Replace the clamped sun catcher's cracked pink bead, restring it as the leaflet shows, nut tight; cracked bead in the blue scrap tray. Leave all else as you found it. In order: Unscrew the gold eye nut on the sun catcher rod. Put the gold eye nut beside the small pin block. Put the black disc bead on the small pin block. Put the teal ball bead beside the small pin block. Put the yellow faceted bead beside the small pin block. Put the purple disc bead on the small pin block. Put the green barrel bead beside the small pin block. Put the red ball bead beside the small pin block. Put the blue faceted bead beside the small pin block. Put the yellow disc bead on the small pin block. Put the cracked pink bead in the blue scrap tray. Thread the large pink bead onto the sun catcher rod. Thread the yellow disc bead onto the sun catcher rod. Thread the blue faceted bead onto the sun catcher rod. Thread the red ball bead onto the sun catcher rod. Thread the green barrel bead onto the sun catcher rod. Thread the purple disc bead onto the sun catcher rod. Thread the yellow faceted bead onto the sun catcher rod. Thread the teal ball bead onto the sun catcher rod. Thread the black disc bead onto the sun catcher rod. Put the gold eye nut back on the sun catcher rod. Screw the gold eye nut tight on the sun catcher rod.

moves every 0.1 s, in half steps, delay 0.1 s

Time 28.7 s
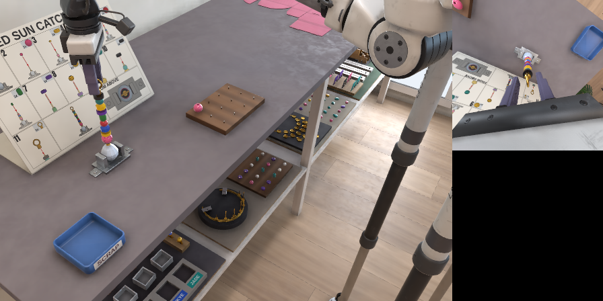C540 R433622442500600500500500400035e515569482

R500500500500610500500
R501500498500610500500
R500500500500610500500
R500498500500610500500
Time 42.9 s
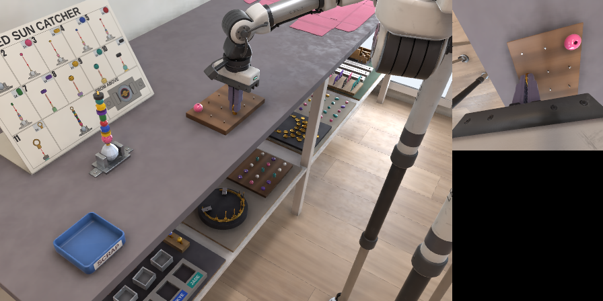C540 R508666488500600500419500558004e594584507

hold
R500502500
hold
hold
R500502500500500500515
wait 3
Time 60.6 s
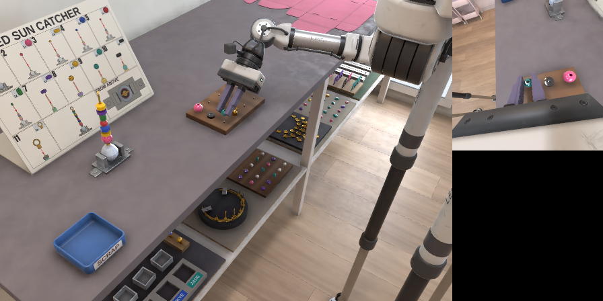C540 R500661477457567440419500558016e614625490

R500510500
R501510498
R501510498
R500510500
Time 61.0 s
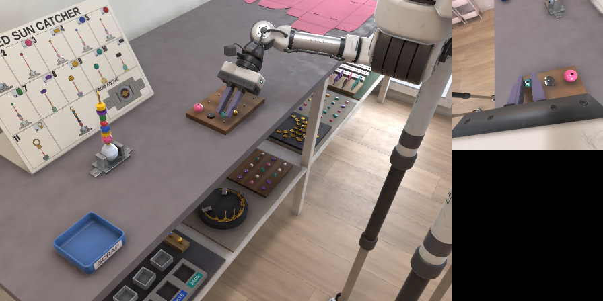C540 R500663477457567440419500558016e614626490

R500510500
R500510500
R500510500
R500510500
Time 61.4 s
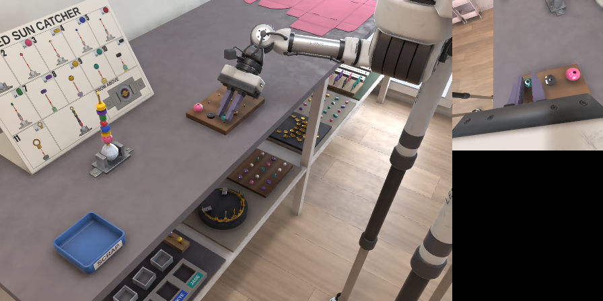C540 R500665477457567440419500558016e613626489

R500510500
R500510500
R500508500
hold
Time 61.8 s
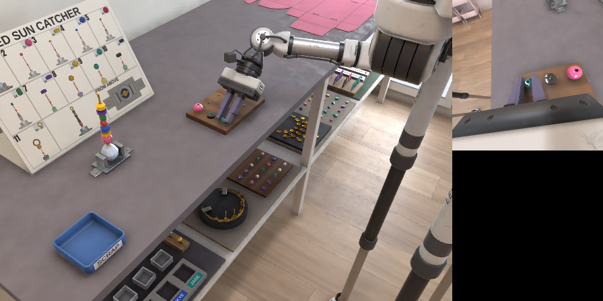C540 R500668477457567440419500558016e613627489

hold
R500500500
hold
hold
hold
R500500500500500500514
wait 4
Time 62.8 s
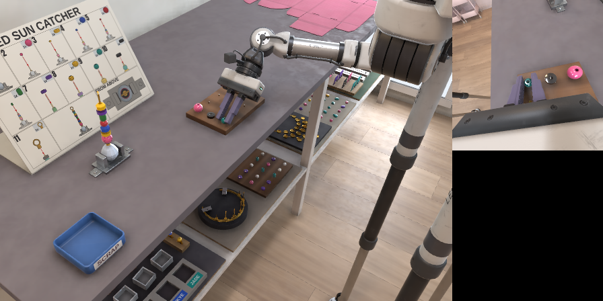C540 R500668477457567440419500558016e613627489

hold
hold
hold
R500488500
R498472499
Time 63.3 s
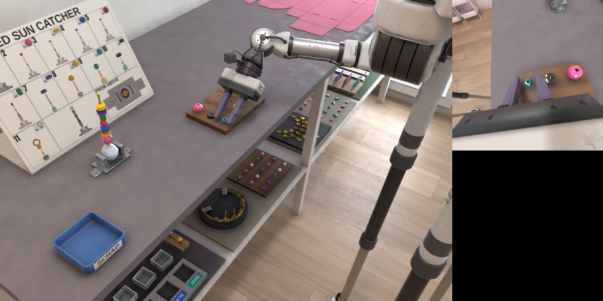C540 R500668477457567440419500558030e613627489

R489452496
R475436492
R453438483
R431448473
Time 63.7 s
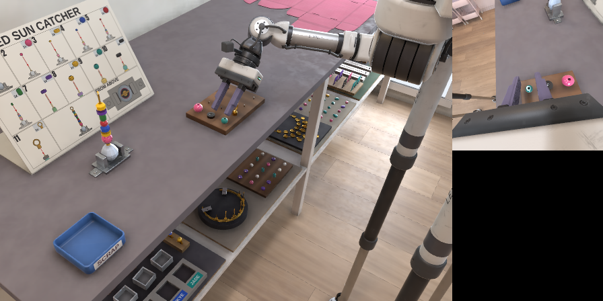C540 R497658476457567440419500558030e612623492

R416456468
R410462467
R408464466
R410464467
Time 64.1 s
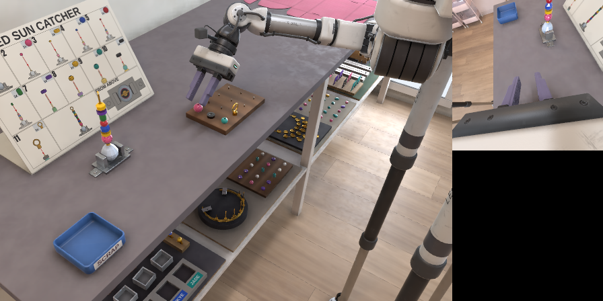C540 R480648469457567440419500558030e596618500

R410464467
R408466466500502500503
R408466466
R412466467
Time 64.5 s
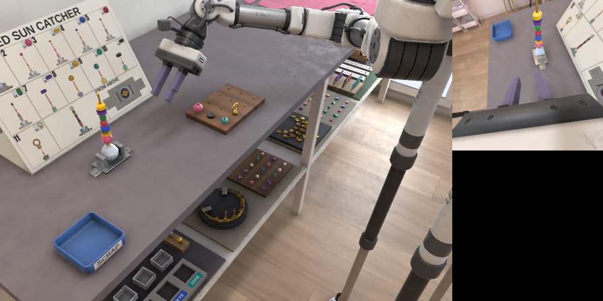C540 R460640461457567440419501558030e575613504

R423474465
R435482462
R444488459
R453494455
